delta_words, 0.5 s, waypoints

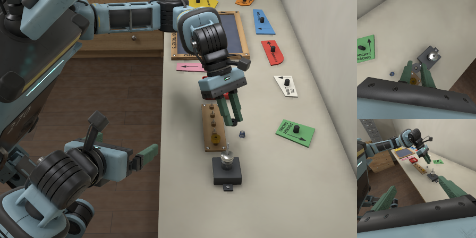R -109 615 762, 38 36 85, 92 -6 -39, 110. L 131 763 1046, 28 87 -41, -82 0 -57, 23. Base. Camera 884, -1 59 81, 100 1 0

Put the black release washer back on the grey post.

R right 0 L left 17 up 10 near 75 cw 2 close 23 B500500500
